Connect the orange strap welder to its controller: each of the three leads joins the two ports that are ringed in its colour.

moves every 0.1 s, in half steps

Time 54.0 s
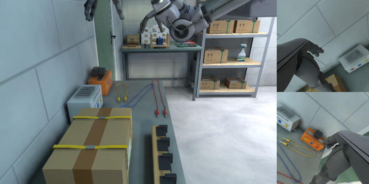C523 R518529554500600500400500503096t515488623i526605624m505606625r484606622l460602603e597513605 L469504441500600500600500497096t515512623i526395624m505394625r484394622l460398603e543517451

hold
Rm500498500
Rm500481499r501490501l500498501
Rm500456485r504458494l505476507
Rm500444462r505437467l511447495
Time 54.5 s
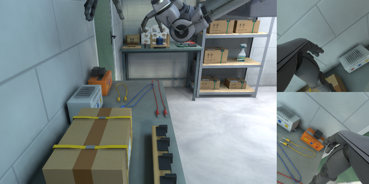C523 R518529554500600500400500503086t515488623i526605624m505573618r486578621l463588609e597513605 L469504441500600500600500497096t515512623i526395624m505394625r484394622l460398603e543517451

Ri500499500m500458456r504448447l512439467
Rm500481468r501476456l507460453
Rr500496478l502489465
Ri500501500m500499494r500499493l499502484
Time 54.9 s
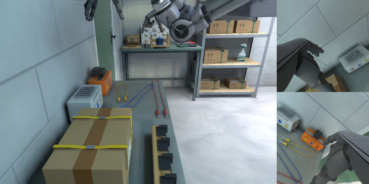C523 R518529554500600500400500503071t515488623i526604625m505543579r489540571l473537564e597513605 L469504441500600500600500497096t515512623i526395624m505394625r484394622l460398603e543517451

Rm500500495r500500495l500501494
B502503504
B506512514
Rl500500499 B512525528
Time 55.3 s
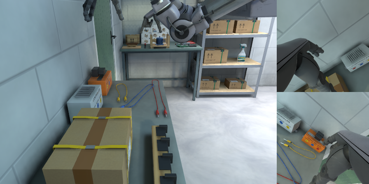C523 R515529549500600500400500500072t515488623i526605625m505543574r489540566l473537560e594513602 L469505434500600500600500500096t515512623i526395624m505394625r484394622l460398603e542517447

B517537541
B521545551
B524552559
B525556563
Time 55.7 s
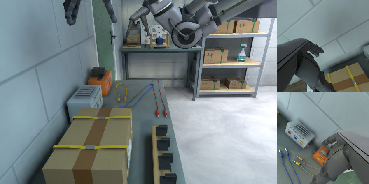C523 R495529510500600500401500485072t515488623i526605625m505543574r489540566l473538560e567513578 L467504389500600500599500515096t515512623i526395624m505394625r484394622l460398603e538517418

B526558565
B525555562
B522548554
B518540546
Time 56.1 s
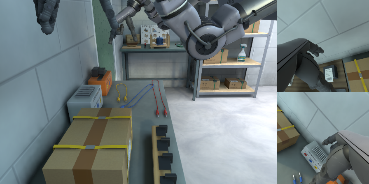C523 R480529463500600500406500467072t515488623i526605625m505543574r489540566l473538560e538513542 L475504339500600500594500533096t515512623i526395624m505394625r484394622l460398603e539517379

B513530535
B508518521
hold
hold
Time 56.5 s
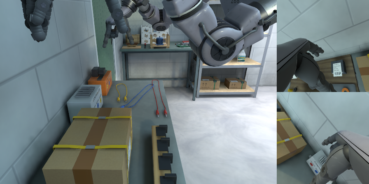C523 R478529448500600500408500462072t515488623i526605625m505543574r489540566l473538560e528513527 L479504325500600500592500538096t515512623i526395624m505394625r484394622l460398603e542517364

hold
hold
hold
hold
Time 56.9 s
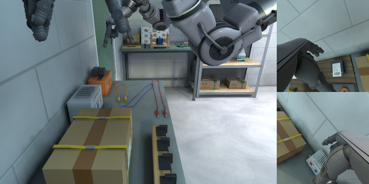C523 R478529450500600500407500462072t515488623i526605625m505543574r489540566l473538560e529513528 L479504326500600500593500538096t515512623i526395624m505394625r484394622l460398603e542517365

R500502503i500499500
R501514512t500503501i500496501
R499528523t500507501i499493501
R499536530t500510501i499491501
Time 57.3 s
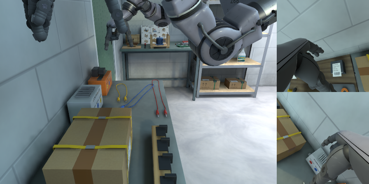C523 R478532452500600500407500462067t515491624i525601625m505543574r489540566l473538560e531509532 L479504326500600500593500538096t515512623i526395624m505394625r484394622l460398603e542517365

R499534527t500511500i499490500
R500520514t500510498i499490497
Rt500511493i499490492
R500500500t500511489i499490489
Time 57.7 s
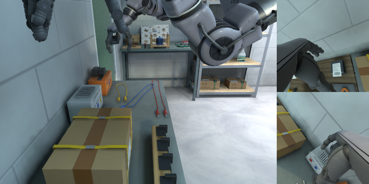C523 R478537455500600500407500462042t515507620i524585621m505543574r489540566l473538560e534501538 L479504326500600500593500538096t515512623i526395624m505394625r484394622l460398603e542517365

Rt500510486i499491487
Rt500510490i499491491
Rt500510495i499490496
Rt500511499i499490499
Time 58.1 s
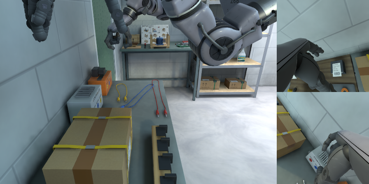C523 R478537456500600500407500462023t515520609i523572610m505543574r489540566l473538560e534501538 L479504326500600500593500538096t515512623i526395624m505394625r484394622l460398603e542517365

Rt500506500i499490500
Ri499495500
Ri500496500
hold
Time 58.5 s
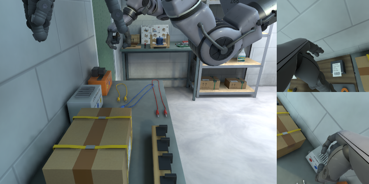C523 R478537456500600500407500462015t515524609i522565610m505543574r489540566l473538560e534501538 L479504326500600500593500538096t515512623i526395624m505394625r484394622l460398603e542517365

Rt500502500
R502500496496502498500t500504500
R506502491492504496500t500500499i500499499
R511504488487506492500t501503498i500496498m500500499r500500499l500500499
